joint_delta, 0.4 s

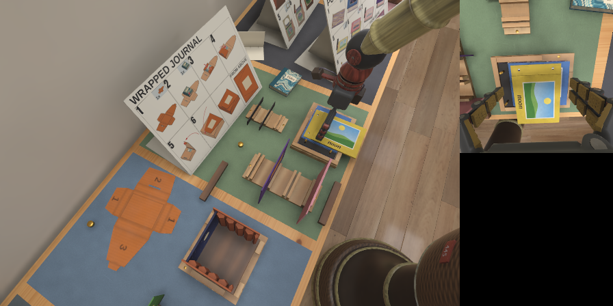R joints 18 50 5 100 0 25 155, 600 -180 65, 0 0 -100, 14 -99 0, 132. Torso joints 335. Base. Camera 551 351 747, 29 -34 -89, -79 -61 -3

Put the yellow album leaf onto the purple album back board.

R499529506477495492505500 B500500500
